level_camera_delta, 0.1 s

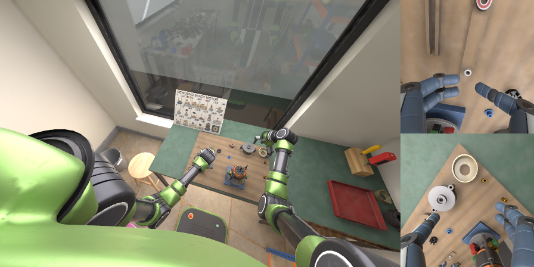R 399 782 418, 2 100 -3, 47 -4 -88, 101, tips 0 -60 146, 12 58 147, -12 59 146. L 75 896 371, 12 99 -4, 17 2 99, 24, tips 0 21 130, 12 -20 131, -12 -20 131. Base. Camera 947, 0 82 57, 100 0 0

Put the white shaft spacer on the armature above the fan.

R500500500t500500500i500500500m500500501 L499517500500499500499t500500500i500500500m500500500 B500500500
